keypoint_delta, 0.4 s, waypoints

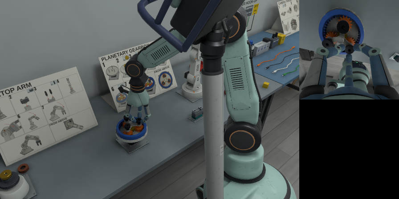R -54 672 811, -1 100 0, 91 1 42, 24, tips 0 -20 147, 18 11 147, -17 9 146. Base. Camera 1586, -1 58 82, 100 1 0

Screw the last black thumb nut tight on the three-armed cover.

R500497500517500476483500527t500497500i503501500m498502500 B500500500
